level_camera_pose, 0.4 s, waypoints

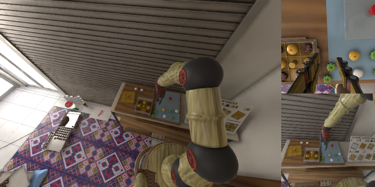R 140 824 466, -1 100 0, 97 1 -24, 39. Base. Camera 945, -1 83 56, 100 1 0
R535706367499600500597501476039 B500500500

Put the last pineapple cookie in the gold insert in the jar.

R553714359500600500597500476039
